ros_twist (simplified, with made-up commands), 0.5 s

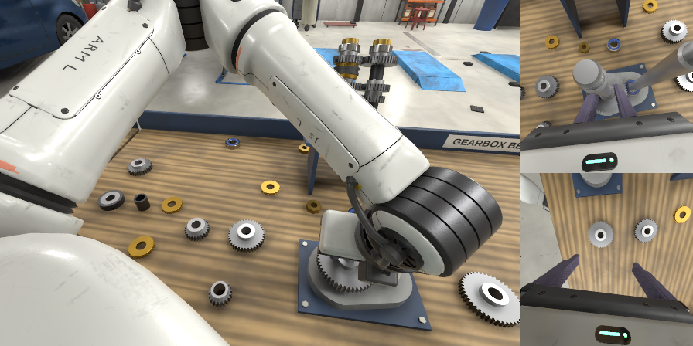R 584 -168 141, 0 0 -100, 94 34 0, 128. L 410 90 80, 40 21 -89, 46 -89 0, 38. Base. Head 40 40. Camera 135 55 455, 58 49 -64, 65 -76 0

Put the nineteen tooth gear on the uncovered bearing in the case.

right_twist: {linear: {x: 0.000, y: 0.000, z: 0.000}, angular: {x: 0.00, y: 0.00, z: 0.00}}
right_gripper: {position: 0.128}
left_twist: {linear: {x: -0.002, y: 0.000, z: 0.000}, angular: {x: 0.00, y: 0.00, z: 0.00}}
left_gripper: {position: 0.053}
cmd_vel: {linear: {x: 0.000, y: 0.000}, angular: {z: 0.000}}
head: {pan: 0.00, tilt: 0.00}
